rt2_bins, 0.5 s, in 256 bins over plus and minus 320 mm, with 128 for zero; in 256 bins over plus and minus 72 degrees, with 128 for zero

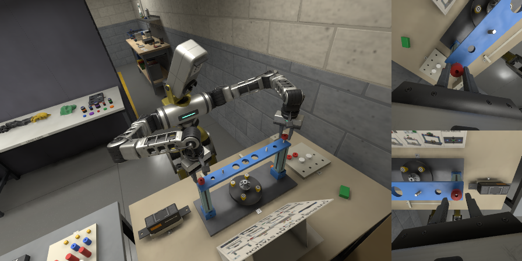R 453 -106 1083, 0 -1 -100, 24 -97 0, 40. L 449 344 1071, -1 0 -100, -86 -50 1, 28. Base. Camera 907 -229 1685, -75 24 -61, 41 90 -16

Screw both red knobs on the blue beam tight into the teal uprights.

0 128 128 128 128 128 128 161 128 128 124 128 127 129 219 128 128 128
